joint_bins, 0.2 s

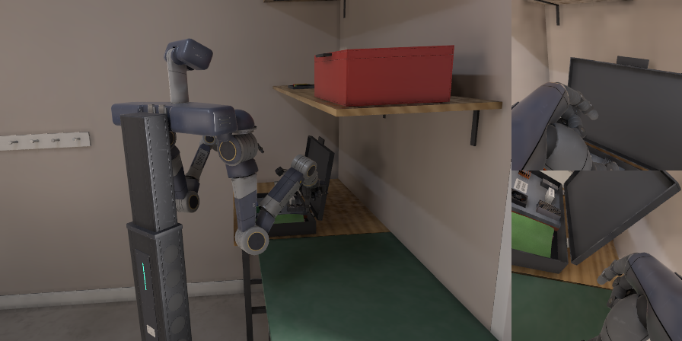R joints 82 12 -56 124 39 -89 -27, 416 -267 212, 17 5 -98, 93 31 18, 54, tips 15 -1 124, 15 94 125, 6 43 74, -10 40 66, -21 39 59. L joints -3 21 15 112 42 -73 8, 540 113 336, 32 -70 -63, -92 -7 -39, 40, tips 15 -9 124, 15 -84 125, 6 -44 74, -10 -41 65, -22 -39 60. Torso joints 664. Base. Camera -807 -1078 721, 72 65 -25, 66 -75 -4

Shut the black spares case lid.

131 126 130 130 130 125 126 145 128 128 128 128 128 128 128 128 128 128 128 128 128 128 128 129 129 129 127 132 128 127 105 128 128 128 128 128 128 128 128 128 128 128 128 128 128 128 128 128 128 128
